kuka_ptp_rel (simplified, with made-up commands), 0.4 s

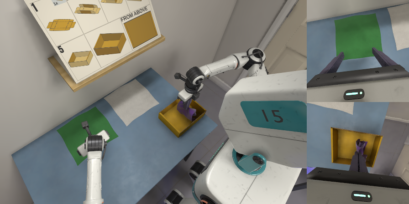R joints 104 46 -96 115 -79 91 73, 400 -189 113, -1 -3 -100, -9 -100 3, 3. L joints 75 51 -72 93 -115 74 35, 617 282 76, 47 -5 -88, -11 -99 0, 115. Torso joints 292. Base. Camera 183 332 969, 36 -41 -84, -73 -69 2

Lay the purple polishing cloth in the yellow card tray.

R: PTP_REL {A1 -1.23, A2 -6.05, A3 -2.00, A4 -1.52, A5 -2.26, A6 -0.87, A7 4.11}
R: GRIP(0.0)
